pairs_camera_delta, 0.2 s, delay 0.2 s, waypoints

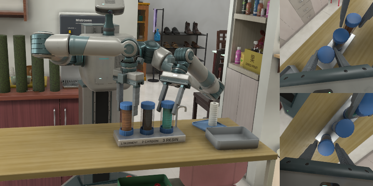R -51 70 1445, -4 96 28, 74 21 -63, 72. L 112 72 1483, -31 91 -26, -87 -17 47, 58. Camera 607, 4 -96 -28

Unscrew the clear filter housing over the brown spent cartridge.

R: position x=+0 y=+0 z=+1 rotation rx=+0.5 ry=-11.6 rz=-3.2 grip=-18 | L: position x=-2 y=-1 z=+1 rotation rx=-0.3 ry=+0.1 rz=+0.2 grip=-3
